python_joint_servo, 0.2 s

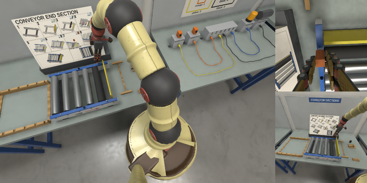R joints 8 24 34 70 23 50 -92, 714 -16 161, 11 29 -95, -93 36 0, 25. Torso joints 284. Base. Camera 29 152 905, 34 -28 -90, -62 -78 0
arm.servo_j([0.147, 0.418, 0.598, 1.222, 0.404, 0.869, -1.604])
arm.gripper.move(0.025)
torso.move(0.284)
base.move(0.000, 0.000, 0.000)

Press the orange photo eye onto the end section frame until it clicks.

arm.servo_j([0.149, 0.422, 0.598, 1.219, 0.404, 0.869, -1.605])
arm.gripper.move(0.015)
